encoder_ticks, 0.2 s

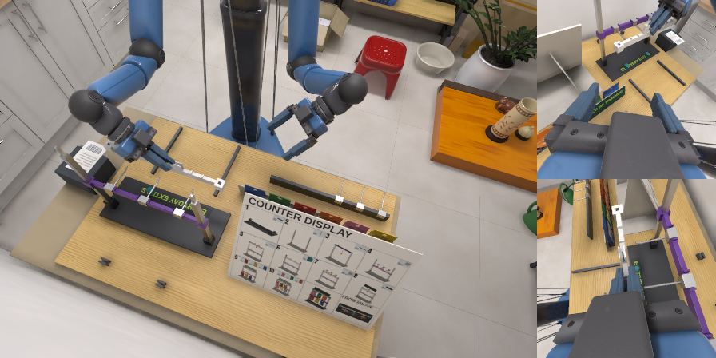R joints -1 28 86 46 -99 -65, 617 -45 1069, 12 71 -69, 99 -17 0, 9. L joints 28 9 118 59 -106 -56, 508 238 1112, 46 -69 -56, -83 -55 0, 94. Torso joints 762. Base. Camera 985 257 1763, -48 -4 -88, -18 98 5
2032,2371,3030,2568,917,1312,9,2372,2153,3391,2723,841,1413,94,762,0,0,2048

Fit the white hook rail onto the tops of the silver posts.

2036,2422,3013,2572,893,1332,0,2372,2153,3391,2723,841,1413,94,762,0,0,2048
